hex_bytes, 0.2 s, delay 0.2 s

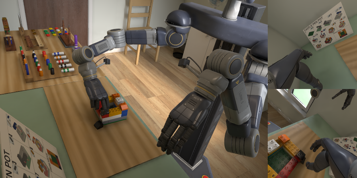R -77 603 728, 1 100 1, 64 0 -77, 44, tips 15 17 125, 24 77 125, 7 76 125, -10 40 66, -22 39 59. L 170 430 431, 0 100 0, 74 0 67, 96, tips 15 12 123, 21 -106 124, 4 -106 125, -13 -107 122, -28 -104 102. Base. Camera 718, 7 55 83, 99 -12 0

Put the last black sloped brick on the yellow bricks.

80A80F89A8037ED7D589A800800800800800800800800800800800800800800800800800800800800800000800800800800800800800800800800800800800800800800800800
